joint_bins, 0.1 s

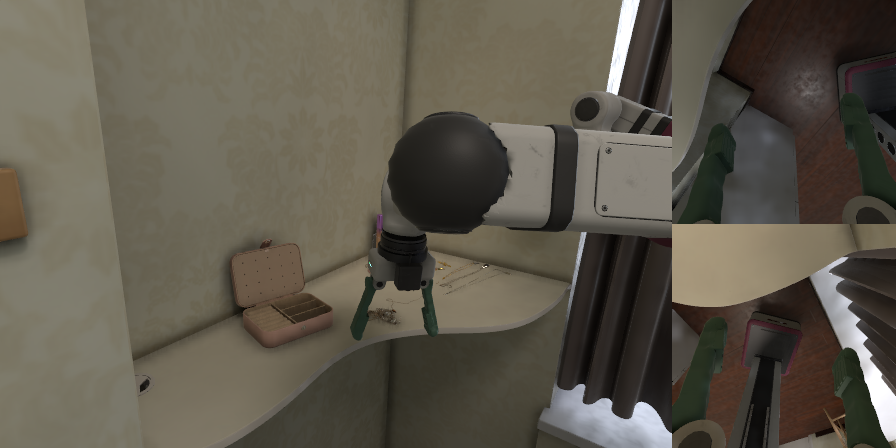R joints 88 -2 32 -163 113 -153, 541 37 201, 0 0 -100, 0 -100 0, 100. L joints -15 95 124 84 -72 33, 328 462 89, 6 2 -100, 3 -100 -2, 100. Torso joints 718. Camera -213 614 402, 96 -11 -27, -11 -99 1

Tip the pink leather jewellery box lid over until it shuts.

127 128 130 128 129 128 255 139 121 121 117 125 131 153 128
